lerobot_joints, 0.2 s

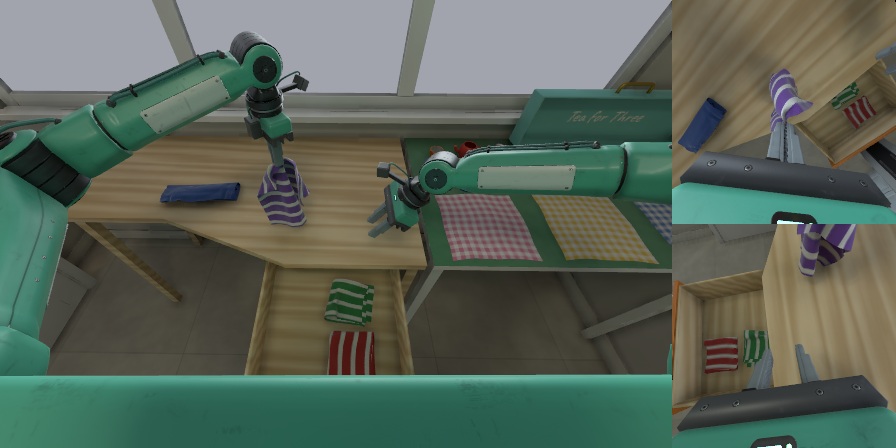R joints 91 44 -112 109 103 -40 -36, 538 -95 861, 1 54 -84, 100 -1 0, 33. L joints 83 30 -75 91 84 -102 4, 629 134 995, 0 0 -100, -82 -57 0, 3. Torso joints 610. Base. Head 0 52. Camera 131 -1 1394, 61 0 -79, 0 -100 0
{"right_j1.pos": 91.3, "right_j2.pos": 43.9, "right_j3.pos": -112.2, "right_j4.pos": 108.5, "right_j5.pos": 103.3, "right_j6.pos": -40.5, "right_j7.pos": -35.9, "right_grip.pos": 30, "left_j1.pos": 83.1, "left_j2.pos": 30.5, "left_j3.pos": -74.8, "left_j4.pos": 91.3, "left_j5.pos": 83.9, "left_j6.pos": -101.7, "left_j7.pos": 4.3, "left_grip.pos": 2, "t1.pos": 610.0, "forward.pos": 0.0, "left.pos": 0.0, "turn_left.pos": 0.0, "pan.pos": -0.1, "tilt.pos": 52.0}

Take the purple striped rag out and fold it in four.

{"right_j1.pos": 89.4, "right_j2.pos": 43.8, "right_j3.pos": -109.6, "right_j4.pos": 106.6, "right_j5.pos": 107.0, "right_j6.pos": -39.3, "right_j7.pos": -40.0, "right_grip.pos": 30, "left_j1.pos": 82.8, "left_j2.pos": 30.8, "left_j3.pos": -74.2, "left_j4.pos": 92.0, "left_j5.pos": 83.9, "left_j6.pos": -102.3, "left_j7.pos": 12.8, "left_grip.pos": 1, "t1.pos": 609.4, "forward.pos": 0.0, "left.pos": 0.0, "turn_left.pos": 0.0, "pan.pos": -0.1, "tilt.pos": 52.0}
